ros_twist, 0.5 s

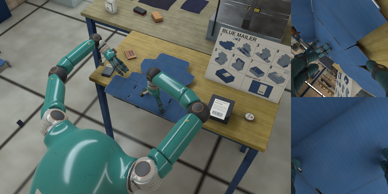R 554 -4 819, 12 6 -99, 44 89 11, 126, tips 0 -77 144, 12 79 143, -12 79 144. L 623 228 875, -8 -84 -53, 76 29 -58, 83, tips 0 55 146, 12 -45 147, -12 -45 147. Base. Camera -269 -468 1976, 55 34 -77, 52 -86 -1

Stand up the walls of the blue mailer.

right_twist: {linear: {x: -0.003, y: 0.001, z: -0.014}, angular: {x: 0.07, y: -0.18, z: 0.02}}
right_gripper: {position: 0.126}
right_thumb: {thumb_x: 0.000, thumb_y: -0.014, thumb_z: -0.007}
right_index: {index_x: 0.000, index_y: 0.003, index_z: -0.001}
right_middle: {middle_x: 0.000, middle_y: 0.005, middle_z: -0.003}
left_twist: {linear: {x: 0.031, y: 0.002, z: -0.048}, angular: {x: 0.00, y: 0.00, z: 0.01}}
left_gripper: {position: 0.060}
left_thumb: {thumb_x: 0.000, thumb_y: -0.020, thumb_z: -0.001}
left_index: {index_x: 0.000, index_y: 0.006, index_z: 0.000}
left_middle: {middle_x: 0.000, middle_y: 0.006, middle_z: 0.000}
cmd_vel: {linear: {x: 0.000, y: 0.000}, angular: {z: 0.000}}
